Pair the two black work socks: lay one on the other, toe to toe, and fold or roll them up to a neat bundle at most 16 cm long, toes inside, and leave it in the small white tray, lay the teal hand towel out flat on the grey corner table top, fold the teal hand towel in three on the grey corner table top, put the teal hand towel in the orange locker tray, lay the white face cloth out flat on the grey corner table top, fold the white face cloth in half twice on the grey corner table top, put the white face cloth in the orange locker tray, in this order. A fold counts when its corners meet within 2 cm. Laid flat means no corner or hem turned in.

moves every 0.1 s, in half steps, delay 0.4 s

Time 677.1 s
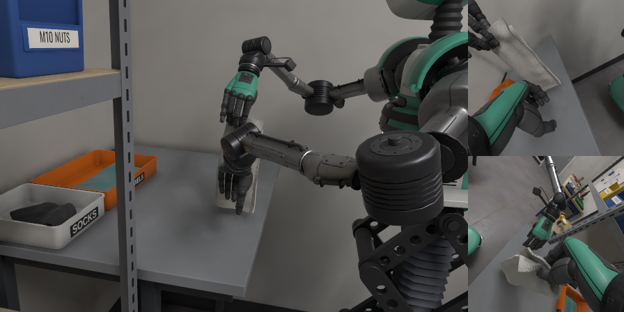C517 R509556496485599503481500402001t518532626i520550625m504547625r488547621l472590609e576544564 L509594460497599510499510401041t515481625i521425625m504425626r487425622l472423609e553539361

R512542549
R510542549
R510542549
R512540549
R512540547
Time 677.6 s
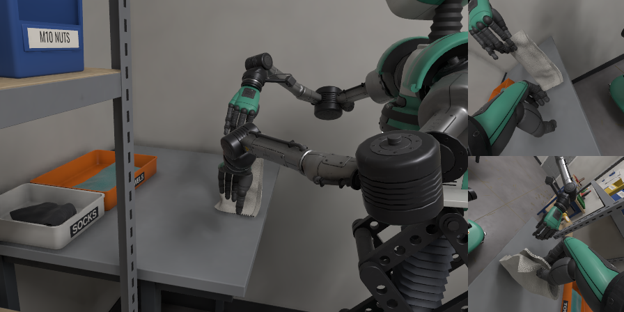C517 R511566506485599503481500402001t518532626i520550625m504547625r488547621l472590609e584548570 L509594460497599510499510401041t515481625i521425625m504425626r487425622l472423609e553539361

R512538547
R512536545
R510534545
R510532543
R507520528
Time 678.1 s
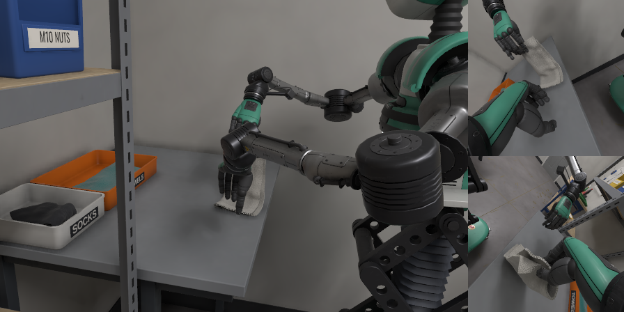C517 R514576519485599503481500402001t518532626i520550625m504547625r488547621l472590609e594550575 L509594460497599510499510401041t515481625i521425625m504425626r487425622l472423609e553539361

hold
R500500500502500500500
hold
hold
hold
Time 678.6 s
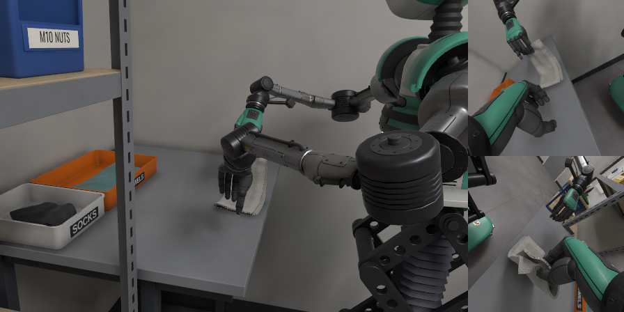C517 R516583528485599503481500402001t518532626i520550625m504547625r488547621l472590609e601551579 L509594460497599510499510401041t515481625i521425625m504425626r487425622l472423609e553539361

hold
hold
hold
hold
hold
R497512482
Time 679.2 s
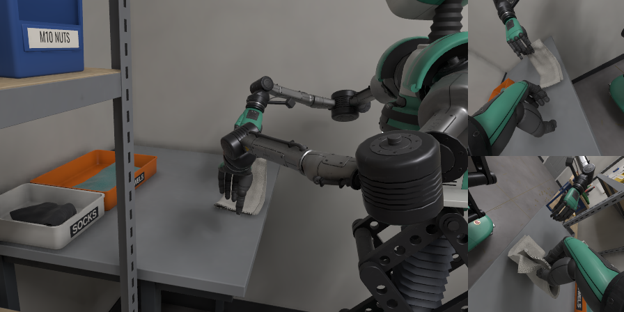C517 R516583528485599504481501402001t518532626i520550625m504547625r488547621l472590609e601551579 L509594460497599510498510401041t515481625i521425625m504425626r487425622l472423609e553539361

R492526464504500500500
R488532449508500498500e471512481
R486528445510500498500
R486528445512500499500
R488528447512500499500
R490530455512500499500
R492532460510500498500
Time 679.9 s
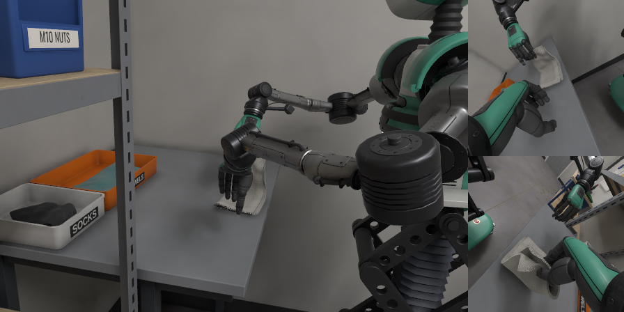C517 R514589519486599508480505402001t518532626i520550625m504547625r488547621l472590609e596553575 L509594460497599510499510401041t515481625i521425625m504425626r487425622l472423609e553539361

R492534464510500498500
R491532468510500498500
R495520480
hold
hold
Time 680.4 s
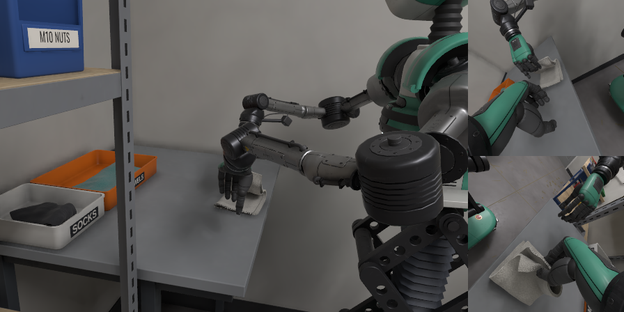C517 R511597508488598517481515403001t518532626i520550625m504547625r488547621l472590609e588557568 L509594460497599510499510401041t515481625i521425625m504425626r487425622l472423609e553539361

R502498500
hold
hold
hold
hold
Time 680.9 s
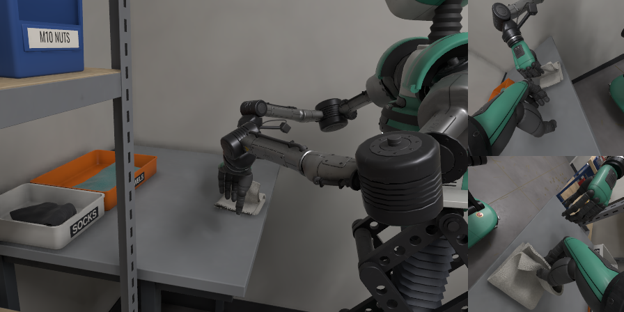C517 R511600506488597520481518403001t518532626i520550625m504547625r488547621l472590609e586557565 L509594460497599510498510401041t515481625i521425625m504425626r487425622l472423609e553539361

R505482518496500500500
R510466539490500502500
R512456551488500503500
R514460551488500501500
R514468553488500501500
R514476555488500501500
R514482555490500502500
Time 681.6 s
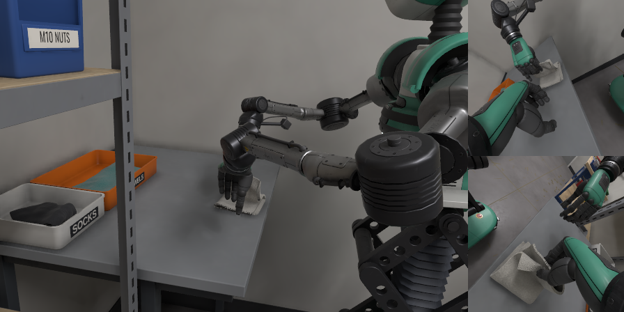C517 R511596509488598517480514403001t518532626i520550625m504547625r488547621l472590609e589556568 L509594460497599510498510401041t515481625i521425625m504425626r487425622l472423609e553539361

R512490549490500502500
R505510522498500500500
R498526492506500498500
R492530466512498497500
R488524457514500497500
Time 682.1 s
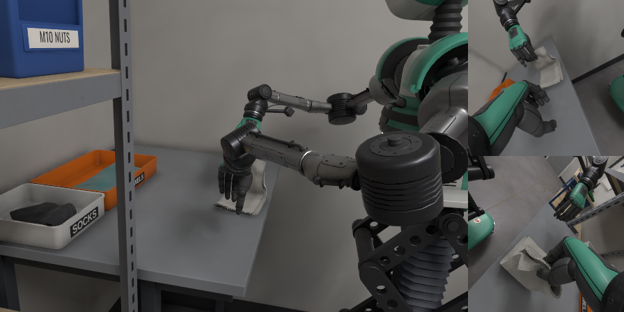C517 R515589522485599507480504402001t518533626i520550626m504547625r488547621l472590609e598553576 L509594460497599510499510401041t515481625i521425625m504425626r487425622l472423609e553539361

R488524453516500497500
R490524455516500499500
R492526460516500499500
R492526462516500497500
R492528464516500497500
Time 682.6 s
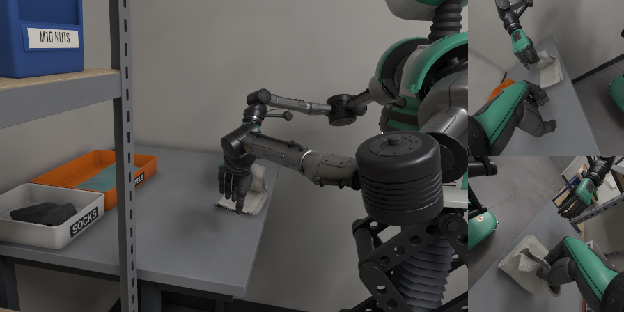C517 R514594520487599511481508402001t518533626i520550626m504547625r488547621l472590609e596555574 L509594460497599510499510401041t515481625i521425625m504425626r487425622l472423609e553539361

R492528466514500499500
R495518480
hold
R502500500500500500500
hold
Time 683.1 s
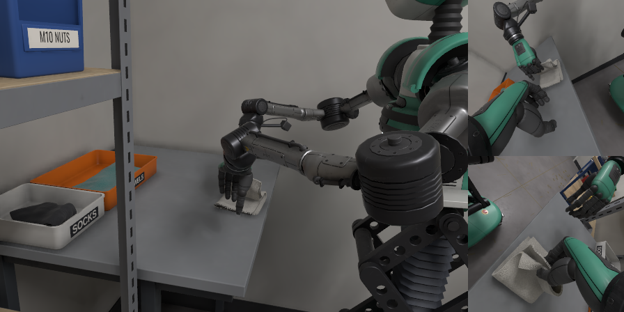C517 R512601510490596526481524405001t518532626i520550625m504547625r488547621l472590609e586557565 L509594460497599510498510401041t515481625i521425625m504425626r487425622l472423609e553539361

hold
hold
R498506490512500497500 L498500492
R497514480526500495500 L497500484
R493516472534498494500 L495500480
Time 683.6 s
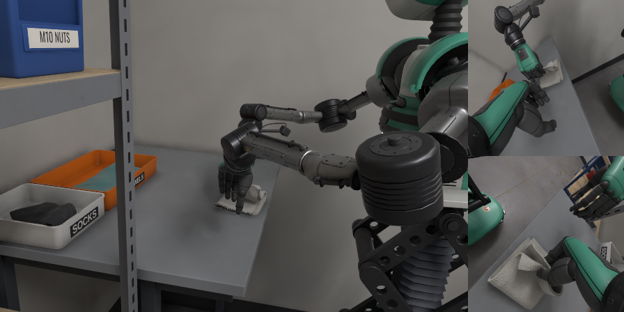C517 R511603508490595528481526405001t518532626i520550625m504547625r488547621l472590609e586558564 L509594460497599510498510401041t515481625i521425625m504425626r487425622l472423609e553539361

R493516472534500494500 L497500482
R495514474532500493500 L497500484
R497514478532500493500 L499498486
R497512478532498495500 L499498488
R497512478530500495500 L498500490
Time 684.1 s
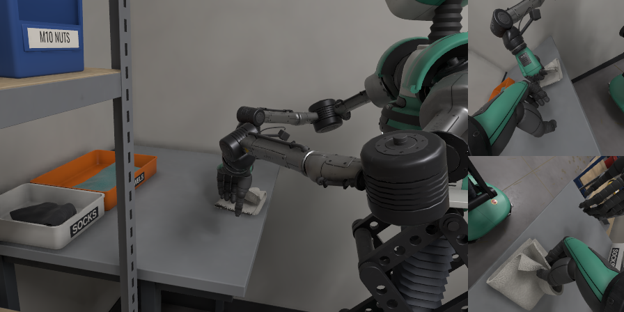C517 R510606504494588547483545412001t518532626i520550625m504547625r488547621l472590609e577557556 L508594456497599510499510401041t515481625i521425625m504425626r487425622l472423609e554538359

R499506484520500497500 L498500494
R498502494
R500500500
hold
hold
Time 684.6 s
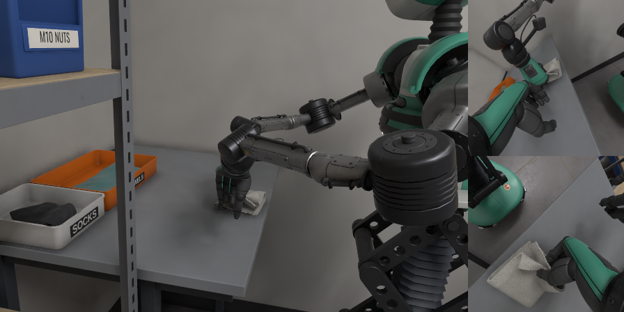C517 R510609500498574567485566426001t518532626i520550625m504547625r488547621l472590609e570555546 L507594454497599510499510401041t515481625i521425625m504425626r487425622l472423609e555538358

hold
R500498498t498517495i500492497m500501500r500502501l500498500
Rt498506497i501505501m500510501r499511502l500494501
R500496498t497494499i501515501m500520501r499522502l501490501
Rt497489499i500518500r500517500l500490500
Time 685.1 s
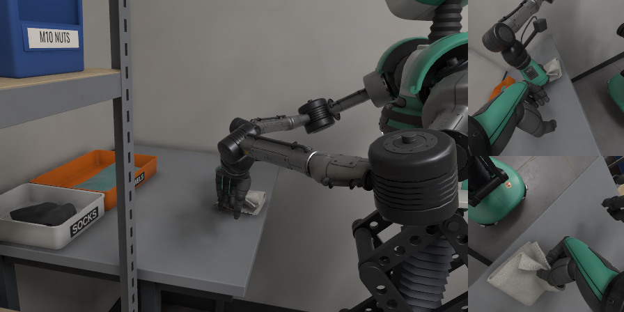C517 R509609500498574568486567427001t518532626i520550625m504547624r488547621l472590609e569555544 L507594454497599510499510401041t515481625i521425625m504425626r487425622l472423609e555538358

R500496498t498487500i500518499m500513500l500493500
R500496498t499494500i500509499m500507500r501504499
R500496498t500498500i500502499r500505499l500496499
R500496500
R500496500
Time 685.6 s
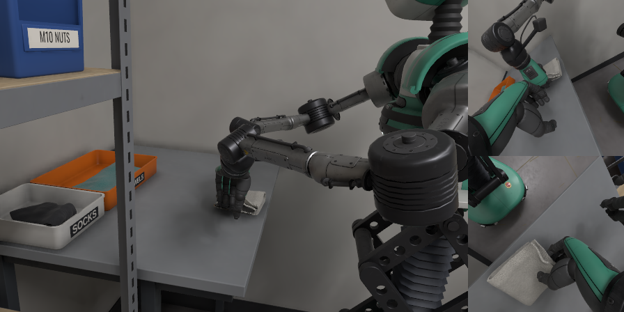C517 R509609500498574568486567427025t515526624i521566626m504566625r487567623l472578610e569555544 L507594454497599510499510401041t515481625i521425625m504425626r487425622l472423609e555538358

R500496498
R500496498
R500496498
hold
hold
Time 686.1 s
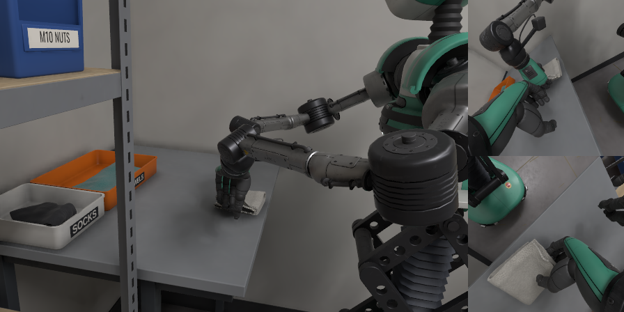C517 R509608499498573568486567427034t515522624i521571625m504571625r487572621l472573609e568555544 L507594454497599510499510401041t515481625i521425625m504425626r487425622l472423609e555538358

hold
R498504496
R498508490
R497508484
R497504480
R495500478
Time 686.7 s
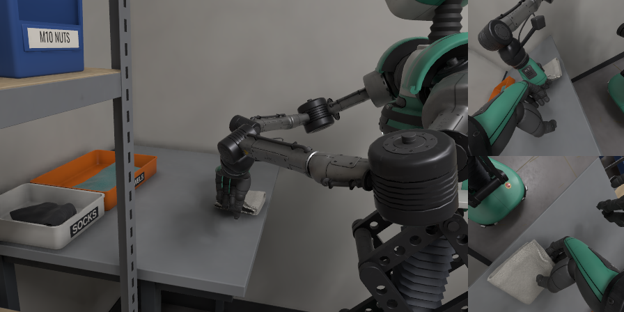C517 R509607499498573568486567427034t515522624i521571625m504571625r487572621l472573609e568554543 L507594454497599510499510401041t515481625i521425625m504425626r487425622l472423609e555538358

R495496480
R497488484492502502500
R500482490480504501500
R504476496470506501500e514502537
R506472498466508502500
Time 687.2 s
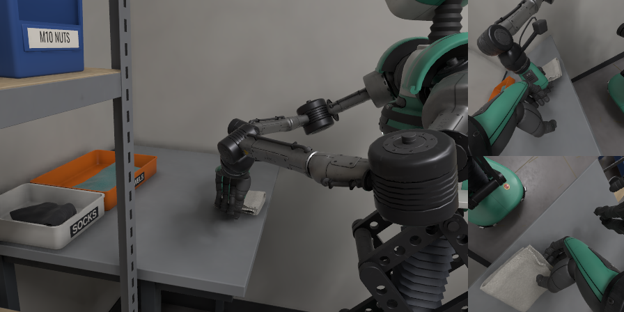C517 R508608494498573568486567427034t515522624i521571625m504571625r487572621l472573609e566555539 L507594454497599510499510401041t515481625i521425625m504425626r487425622l472423609e555538358

R506470502464510502500
R508470502464510502500
R506468502462508502500
R506472502466508502500
R504482502478506501500
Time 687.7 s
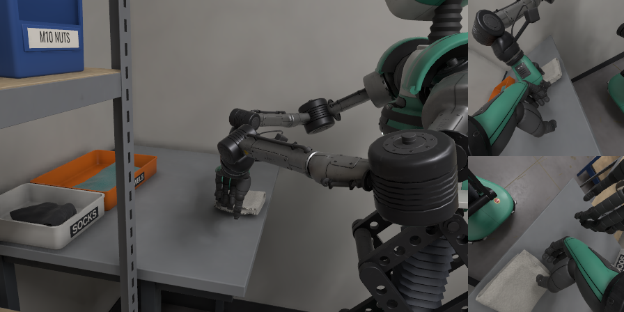C517 R509604492499586551481550416034t515522624i521571625m504571625r487572621l472573609e569555544 L507594454497599510499510401041t515481625i521425625m504425626r487425622l472423609e555538358

hold
hold
hold
Re496488506
R500498500e491472516
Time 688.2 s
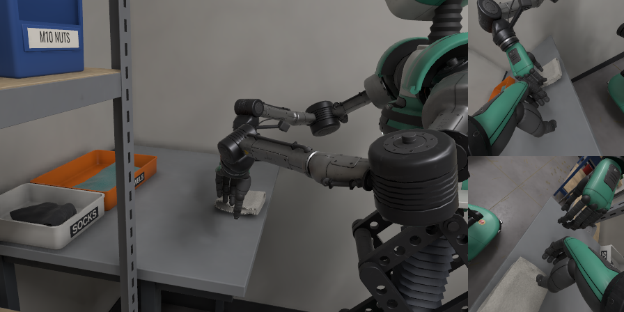C517 R510597491500596527475526407034t515522624i521571625m504571625r487572621l472573609e576558553 L507594454497599510499510401041t515481625i521425625m504425626r487425622l472423609e555538358

Re487460523
Re485456523
R502498504496504500500t500497500i500504500m500504500r500504500l501504500e495468526 L500500500502502500500
R509494512486514503500t500491500i500509500m500510500r500509500l501509500e523494533 L500498500504502500500
R517492521478524507500t500488500i500512500m500512500r500512500l501510501 L498500500506502498500
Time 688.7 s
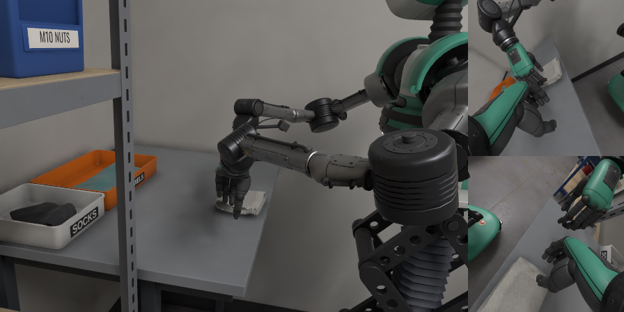C517 R510597491500596527475526407034t515522624i521571625m504571625r487572621l472573609e575554556 L507594454497599510499510401041t515481625i521425625m504425626r487425622l472423609e555537358

R523488525474530507500 L498498502508502498500
R523490525474532507500l500503500 L500500502508504498500
R523492523474532507500l500503500 L500500500508504498500
R523494521474530509500 L498500500508504498500
R523494519476530509500 L498502502510502498500
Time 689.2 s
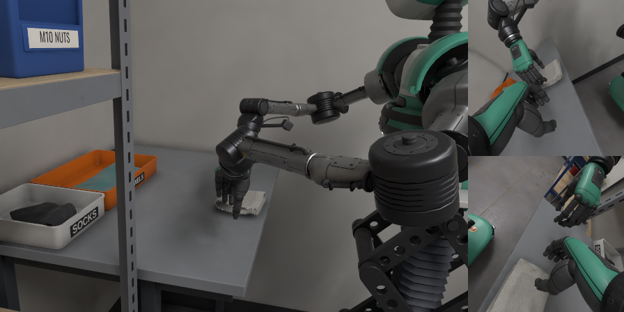C517 R512596493500599517463516408055t515512624i521582625m504582626r487583622l473584609e578551563 L507594454497599514497513401041t515481625i521425625m504425626r487425622l472423609e556538358

R525496519479532511500 L498502506512504499500
R529500517483534513500 L498504510514504497500
R531502517485534517500l499500499 L497506512516506497500
R531504513487534519500 L499508514518506497500
R532506511489534520500 L497508512520506499500
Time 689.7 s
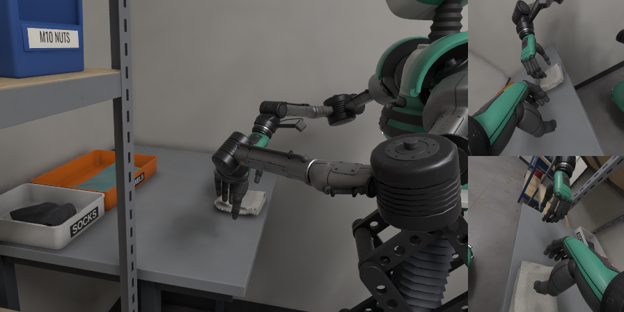C517 R519594498493600494437491423060t515509624i521584625m504584625r487585621l473587610e599554576 L507594455499597523494523403041t515481625i521425625m504425626r487425622l472423609e557540358

R534506512489534518500 L497508512520506497500
R534508512487534517500l501500500 L497508514520506497500
R534508510487536519500 L499508514518506497500
R534510510489536520500 L499508514518506497500
R532510507489536520500 L499510516518506497500
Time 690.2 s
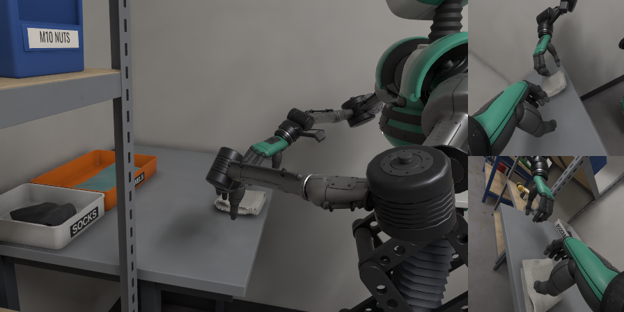C517 R526595501474596487420472447060t515509624i521584625m504584625r487585621l472587609e617556580 L506596458503593538490538408041t515481625i521425625m504425626r487425622l472423609e557545360

R532514505491534520500 L499512522518506497500e495524522
R532516503495534522500e585546438 L500518536518506497500e491530530
R534518504501534522500 L500520546520504497500e490536540
R532520501503536524500 L504524554520504497500
R532522499501536524500 L504524554518504497500
